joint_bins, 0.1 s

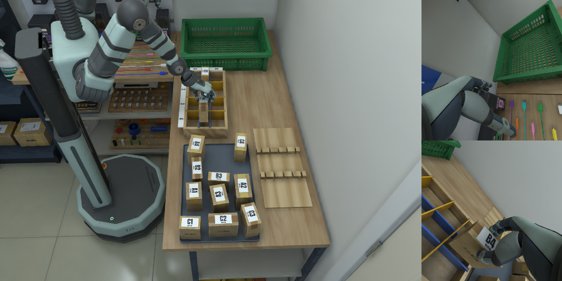R joints 149 7 18 130 31 12 24, 467 -204 184, -1 0 -100, 94 -33 -1, 33, tips 13 15 105, 20 61 106, 5 61 105, -8 36 47. L joints 161 -12 -49 133 -29 -2 1, 398 390 282, 1 0 -100, -88 -47 -1, 81, tips 13 10 103, 18 -89 104, 3 -89 105, -11 -90 102. Torso joints 743. Base. Camera 165 -1146 1098, 21 61 -77, 94 -33 0

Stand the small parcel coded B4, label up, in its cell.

123 127 128 125 128 131 129 57 128 128 128 128 128 128 128 128 128 128 128 128 128 128 128 128 128 128 128 255 128 128 128 128 128 128 128 128 128 128 128 128 128 128 128 128
